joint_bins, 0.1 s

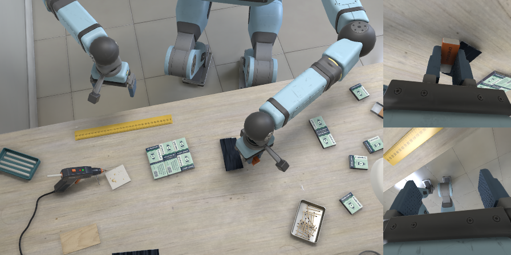R joints 103 42 -92 89 -80 97 -133, 652 -276 885, 0 0 -100, 0 -100 0, 94. L joints 99 17 -99 58 100 -89 -99, 771 149 816, 0 0 -100, 65 -76 0, 21. Torso joints 19. Camera 1285 73 1938, -45 -9 -89, -17 99 -1

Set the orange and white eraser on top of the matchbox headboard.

128 128 128 128 128 128 128 255 128 125 128 129 128 128 118 41 129
